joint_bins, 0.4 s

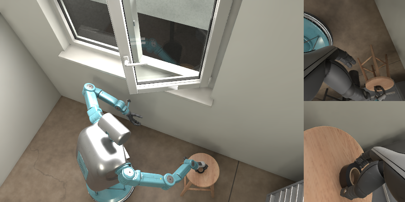R joints 80 33 -87 50 -148 41 -126, 717 -383 471, -5 -25 -97, 99 -17 0, 58, tips 15 10 125, 21 82 125, 4 82 125. L joints 44 83 -52 139 -108 30 9, 463 184 682, 63 -76 -17, 34 8 94, 79, tips 15 0 125, 21 -93 126, 4 -93 125. Torso joints 60. Camera 201 -658 2596, 20 44 -88, 87 -49 -5

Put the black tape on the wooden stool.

125 121 127 115 128 121 127 114 128 128 128 128 128 128 128 128 128 128 127 128 128 128 129 128 208 128 128 128 128 128 128 128 128 128 128
